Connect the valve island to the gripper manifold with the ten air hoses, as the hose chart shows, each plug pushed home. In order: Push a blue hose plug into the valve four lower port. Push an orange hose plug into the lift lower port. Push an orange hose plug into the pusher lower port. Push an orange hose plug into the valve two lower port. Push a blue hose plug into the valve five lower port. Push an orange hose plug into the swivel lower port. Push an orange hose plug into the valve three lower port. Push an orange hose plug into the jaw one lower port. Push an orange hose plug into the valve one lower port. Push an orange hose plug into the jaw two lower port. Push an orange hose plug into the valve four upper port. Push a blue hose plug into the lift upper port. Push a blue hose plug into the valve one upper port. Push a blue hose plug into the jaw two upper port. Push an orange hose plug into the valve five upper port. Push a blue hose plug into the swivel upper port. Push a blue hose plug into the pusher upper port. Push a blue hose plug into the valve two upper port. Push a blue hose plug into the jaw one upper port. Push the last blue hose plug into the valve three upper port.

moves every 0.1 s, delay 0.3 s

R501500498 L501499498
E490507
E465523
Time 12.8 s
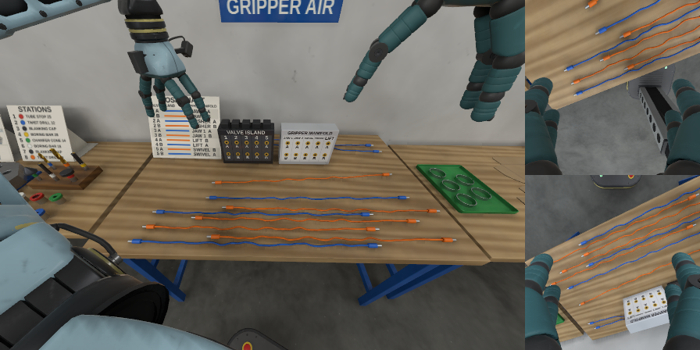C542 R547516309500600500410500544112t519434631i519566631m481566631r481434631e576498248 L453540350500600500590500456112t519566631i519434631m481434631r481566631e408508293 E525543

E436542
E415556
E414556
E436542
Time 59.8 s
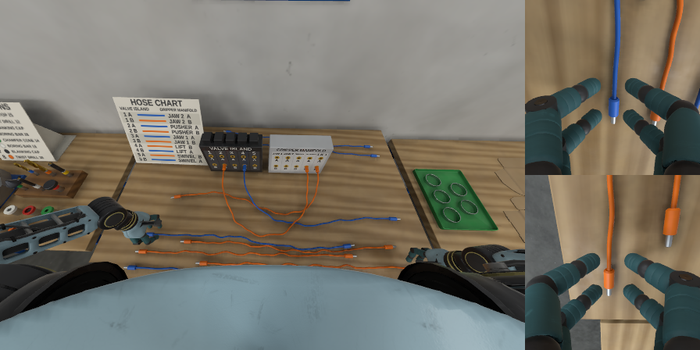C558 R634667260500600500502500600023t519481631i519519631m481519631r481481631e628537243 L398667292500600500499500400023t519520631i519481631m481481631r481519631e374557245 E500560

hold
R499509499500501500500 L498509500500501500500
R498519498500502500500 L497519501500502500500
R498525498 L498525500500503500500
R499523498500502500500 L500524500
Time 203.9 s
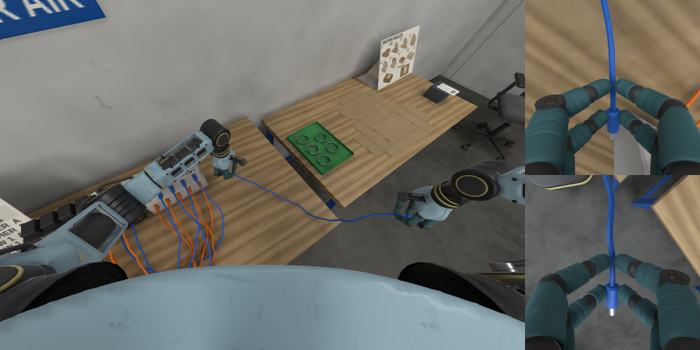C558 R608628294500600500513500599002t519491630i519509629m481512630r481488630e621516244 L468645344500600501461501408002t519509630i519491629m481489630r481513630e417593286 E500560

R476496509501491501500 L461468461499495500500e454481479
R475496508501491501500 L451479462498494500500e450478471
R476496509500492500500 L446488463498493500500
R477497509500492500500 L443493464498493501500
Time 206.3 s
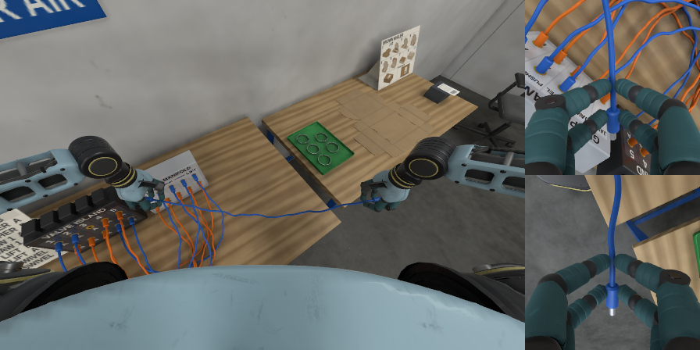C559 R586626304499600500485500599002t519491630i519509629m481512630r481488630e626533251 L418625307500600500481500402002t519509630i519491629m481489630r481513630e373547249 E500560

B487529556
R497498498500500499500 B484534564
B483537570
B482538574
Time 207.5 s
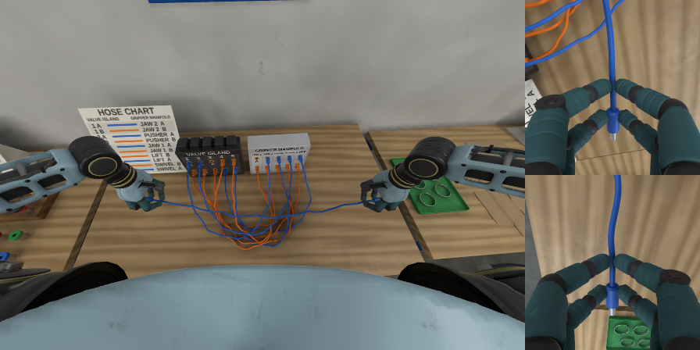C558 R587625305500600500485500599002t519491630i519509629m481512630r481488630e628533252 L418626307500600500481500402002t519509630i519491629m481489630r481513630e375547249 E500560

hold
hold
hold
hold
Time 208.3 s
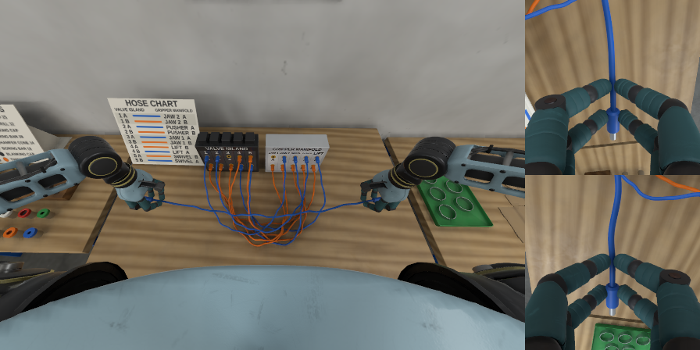C558 R586626304500600500485500599002t519491630i519509629m481512630r481488630e626532251 L418625307500600500481500402002t519509630i519491629m481489630r481513630e374547249 E500560

hold
Re503512495
Re507527487
Re507536485
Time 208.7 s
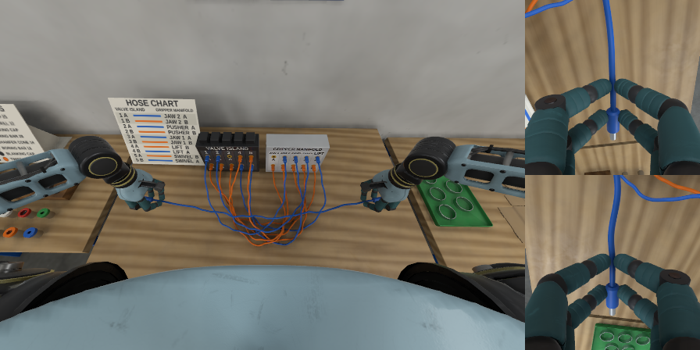C558 R586626304500600500485500599002t519491630i519509629m481512630r481488630e626533251 L418625307500600500481500402002t519509630i519491629m481489630r481513630e374547249 E500560

Re505534487
Re503527489
hold
Re501513496
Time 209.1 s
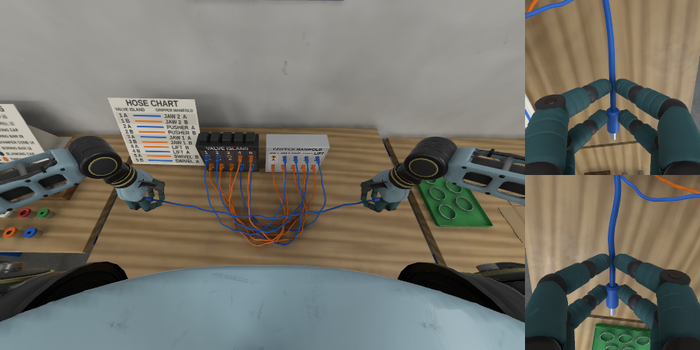C558 R586625304500600500485500599002t519491630i519509629m481512630r481488630e628539248 L418625307500600500481500402002t519509630i519491629m481489630r481513630e374547249 E500560

hold
R499499499
R493500500500497500500 L505500501500503500500
R484502503500493500500e499526508 L511502503500507500500
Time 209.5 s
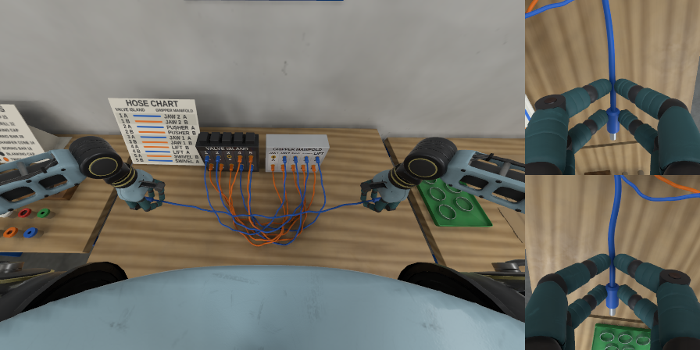C558 R586625304500600500485500599002t519491630i519509629m481512630r481488630e629546245 L418625307500600500481500402002t519509630i519491629m481489630r481513630e374547249 E500560

R472505506500487500500e495540516 L520505506500513500500
R461507510500482500500 L526507509500518500500
R454509512500479500500 L531509512501521500500
R450509513501477499500 L534509513501523500500
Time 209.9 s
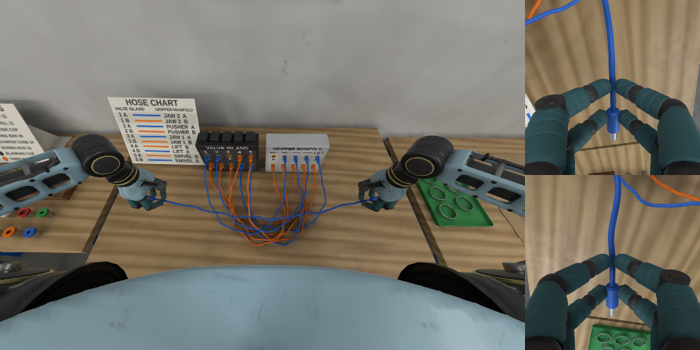C558 R582626306500600500478500598002t519491630i519509629m481512630r481488630e628553247 L421626308500600500475500403002t519509630i519491629m481489630r481513630e374553251 E500560

R449509513501477500500e474547536 L535509512501524501500
R449509512501477500500 L535509512500524501500
R449509512501476500500 L535509512500524500500
R449509512501476500500 L535509513501524500500
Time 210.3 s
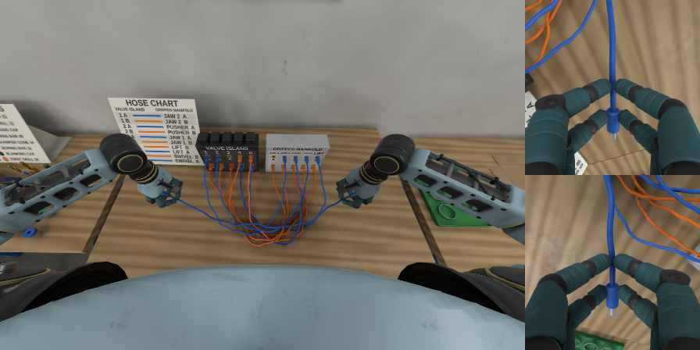C558 R569629309500600500458500591002t519491630i519509629m481512630r481488630e624567255 L430629312500600500455500411002t519509630i519491629m481489630r481513630e377566254 E500560

R449509513501476500500 L535509513501523500500
R450509513501477500500 L534509513501523500500
R450509513501477500500 L534509513501524500500
R450509513501477500500 L534509513501524500500
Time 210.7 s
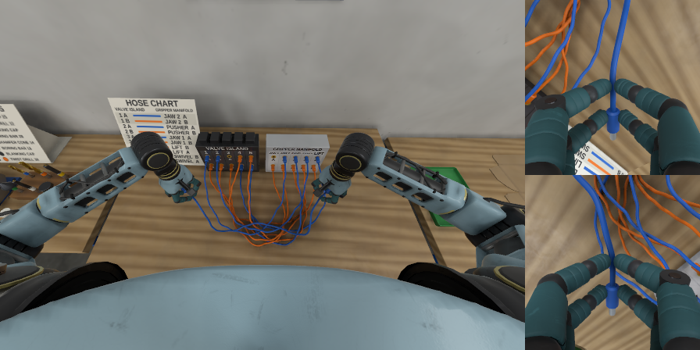C558 R550633315501600500433500574002t519491630i519509629m481512630r481488630e611582270 L443633316499600500430499429002t519509630i519491629m481489630r481513630e387582264 E500560

R451509513500476500500 L534509513501524500500
R451509514501476500500 L533509514501524500500
R451509514501476501500 L533509514501524500500
R453509515501477501500 L532509516501523500500
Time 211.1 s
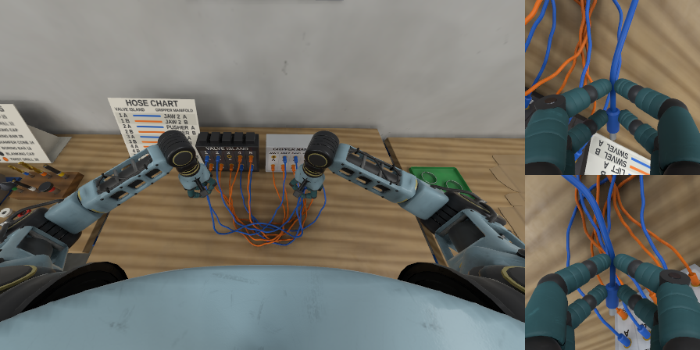C558 R534636320501600500415501553002t519491630i519509629m481512630r481488630e598588280 L454636321499600501413499451002t519509630i519491629m481489630r481513630e396587272 E500560

R460511521501477501500 L528511521501523499500
R470514528501477501500 L521513528501523499500
R482516538501478501500 L512516537501523500500
R493518545501479501500 L505518545501521500500
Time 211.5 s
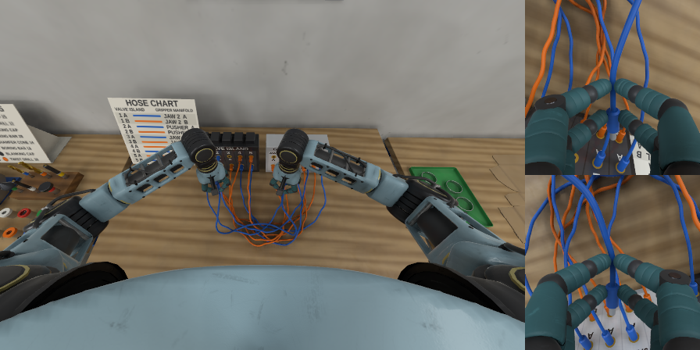C559 R520639324501600501405501532002t519491630i519509629m481512630r481488630e588590286 L463639326499600501404499473002t519509630i519491629m481489630r481513630e402590278 E500560

R500515544501485501500 L501515544501516500500
R503510538501491501500 L500510538
R503505525 L500504525501504499500
hold
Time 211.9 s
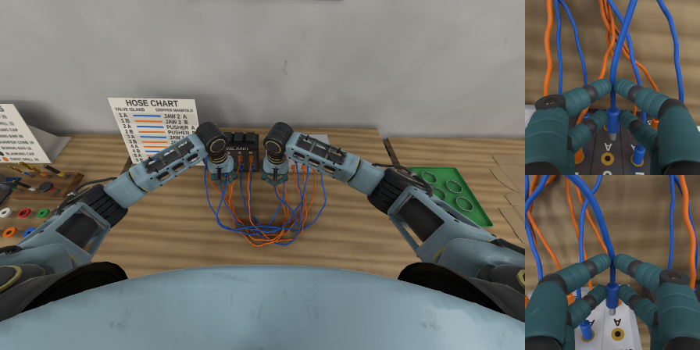C559 R514645339501600501400500505002t519491630i519509629m481512630r481488630e576587293 L468645340500600501400500500002t519509630i519491629m481489630r481513630e412589286 E500560

hold
R501499500501500500500 L500499499501500500500
hold
R501500499
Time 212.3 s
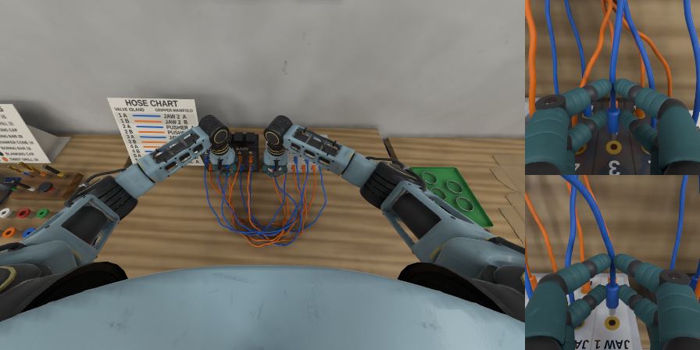C559 R514646345500600501400500501002t519491630i519509629m481512630r481488630e573586295 L468646346500600501400500504002t519509630i519491629m481489630r481513630e415588289 E500560

hold
hold
L501499499
hold
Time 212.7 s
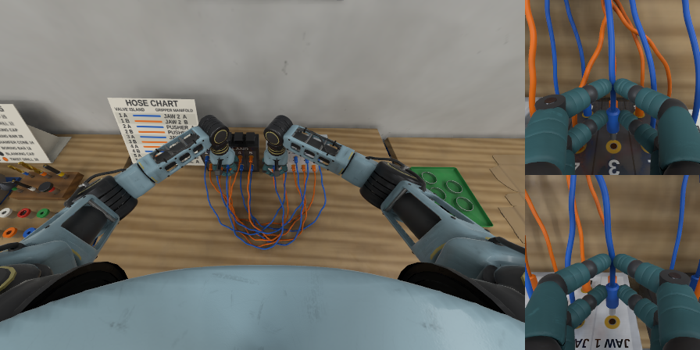C559 R514646345500600501400500501002t519491630i519509629m481512630r481488630e573586295 L468646346500600502400500504001t519509630i519491629m481489630r481513630e415588289 E500560

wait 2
R501500505 L501500504500499500500
R501500509500499500500 L501500508499499500500
R501500511 L501500510
R500499509 L501499509
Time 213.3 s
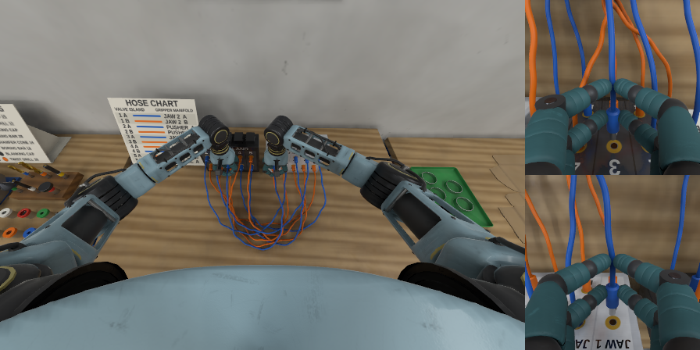C559 R514647345500600501400500501002t519491630i519509629m481512630r481488630e573586295 L468646347500600502400500503001t519509630i519491629m481489630r481513630e415589289 E500560

R500499507 L501499507
R500499506 L500499506
R501499505 L500499506
R501499505 L500499505
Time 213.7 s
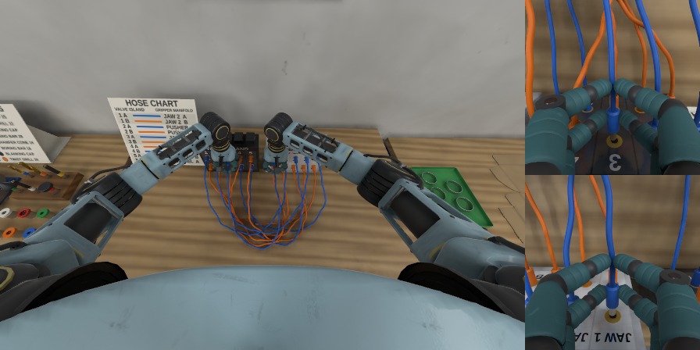C559 R514647349500600501400500500002t519491630i519509629m481512630r481488630e570585296 L468647350500600500400500503001t519509630i519491629m481489630r481513630e418588291 E500560

L501499504
hold
hold
hold
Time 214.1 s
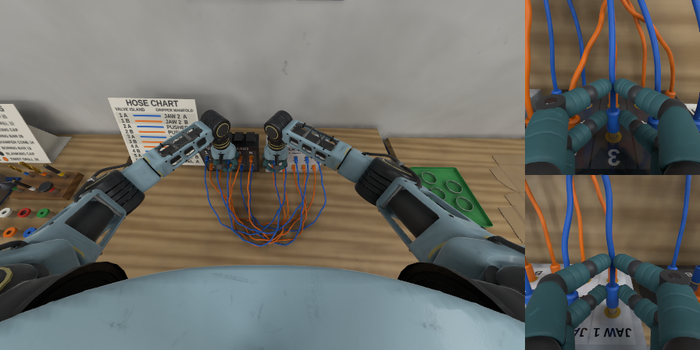C558 R515647351500600501400500500002t519491630i519509629m481512630r481488630e569584297 L468646352500600500400500502001t519509630i519491629m481489630r481513630e420587293 E500560

R501500504500501500500 L502499504
R501500507500502500500 L502499507
R501500512 L502499512500501500500
R501500515 L501499515
R501499515 L502499515t500481490
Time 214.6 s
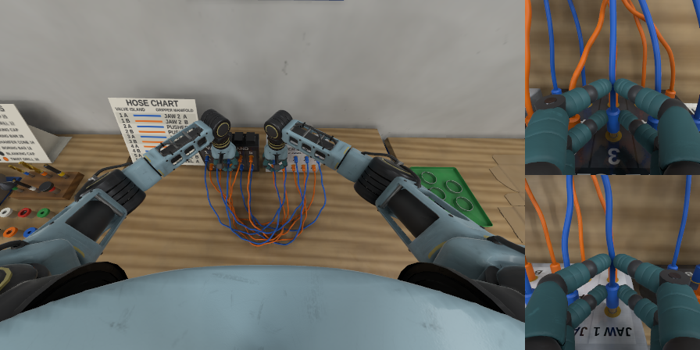C558 R515647352500600501400500501002t519491630i519509629m481512630r481488630e568584298 L468646353500600501400500502001t519509630i519491629m481489630r481513631e421587294 E500560

R502500515 L502500515
hold
R502501510 L502500510i500527483m500530482
R501501504 L502500504t500482490r500468481
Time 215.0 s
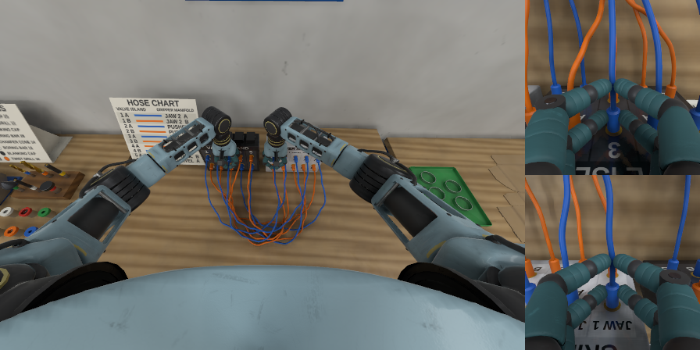C558 R515647356500600501400500502002t519491630i519509629m481512630r481488630e565583301 L468646357500600500400500503001t519509630i519491629m481489630r481513631e424586297 E500560

R501501498 L502500498
R502501497 L502500497m500529482
hold
R502500498r500532481
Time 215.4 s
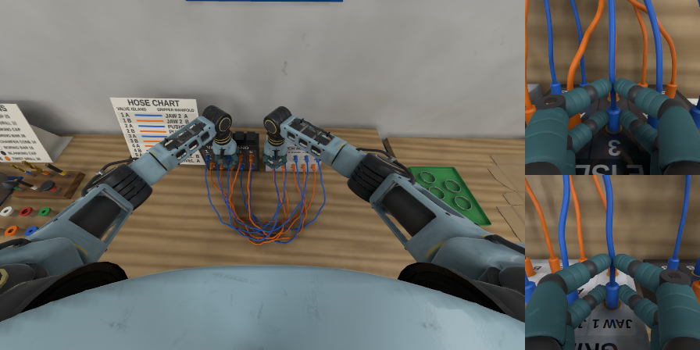C558 R515647356500600501400500502002t519491630i519509629m481512630r481488630e566583301 L468646357500600500400500503001t519509630i519491629m481489630r481513631e423586297 E500560

hold
hold
Rt500519490i500472483r500531482 Li500526484m500529483r500469482
Rt500513493i500480489m500477488r500523488 Lt500489494i500519490m500521489r500476488
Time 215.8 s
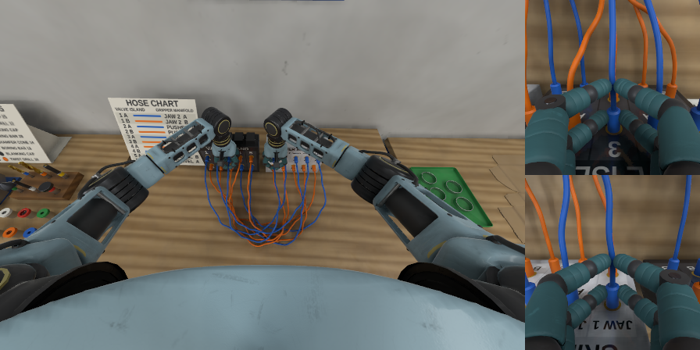C558 R515647354500600501400500502002t519491630i519509629m481512630r481488630e568583298 L468646355500600500400500503001t519509630i519491629m481489630r481513631e422587294 E500560

Rt500500499i500497498m500493497r500507497 Lt500501499i500503498m500505497r500492496
Rt500491501i500509501m500506500r500495500 Lt500509502i500491502m500493501r500504500
Rt500490502i500511502m500507501r500493501 Lt500510502i500489502m500491501r500505500
Rt500491502i500511502m500507501r500493501 Lt499509502i500489502m500491501r500505500
Rt500496501i500505501m500504501 Lt500504500i500495500m500495500r500504500
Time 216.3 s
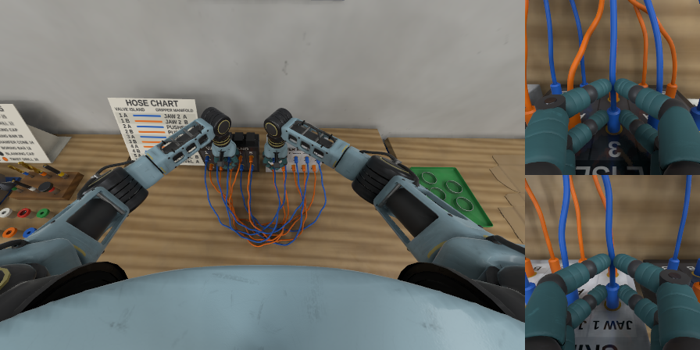C559 R515647353500600501400500502003t519490630i519509629m481513630r481487630e568583298 L468646355500600500400500503003t519510629i519491629m481488630r481515631e422587293 E500560

Rt500499500m500501500r500499500 Lt500501500i500498500m500499500r500501500
Lt500499500
Lr500499500
R500498498 L500499498
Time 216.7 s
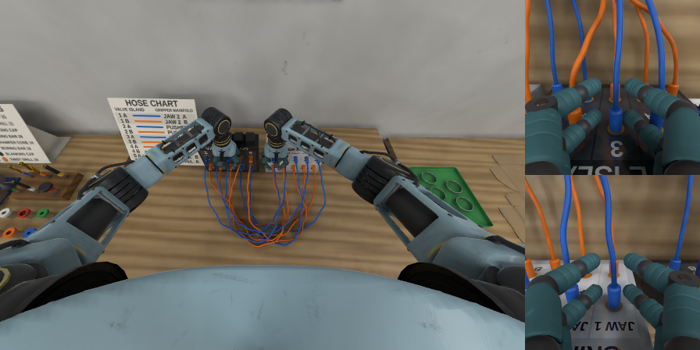C559 R515647353500600501400500502023t519480632i519519631m481519631r481480631e568583297 L468646354500600500400500503023t519520631i519481631m481480631r481520631e421587293 E500560

R500491496 L500493496
R501483490 L500486492
R503477477500502500500 L498480484500499500500
R506475463499504500500 L496478475500497500500
R513476451499506500500 L494478464499496500500
